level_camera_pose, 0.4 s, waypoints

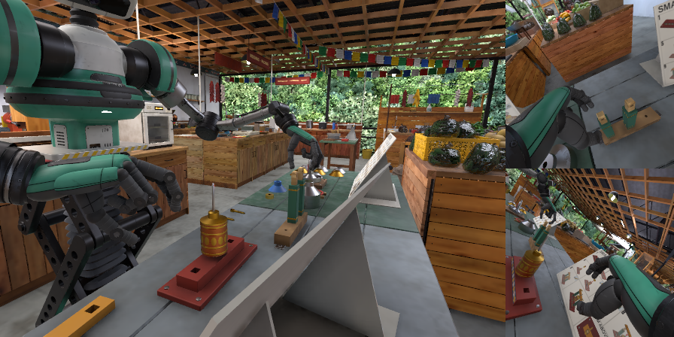R -139 140 345, 53 81 25, 73 -59 34, 56, tips 15 12 124, 24 82 125, 6 83 125, -10 40 66, -21 39 60. L 159 150 826, -10 95 -29, -90 3 43, 48, tips 15 -16 124, 23 -78 125, 6 -78 125, -10 -40 66, -21 -39 60. Base. Camera 336, 0 19 98, 100 -1 0
R465535336553581525573441534056t500500500i500500500m500500500r500500500l500500500 L540537456490595471410503543048t500500500i500500500m500500500r500500500l500500500 B500500500

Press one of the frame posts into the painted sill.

R465535336553581525573441534057t500499500 L538550452490595471409503542047r500500499
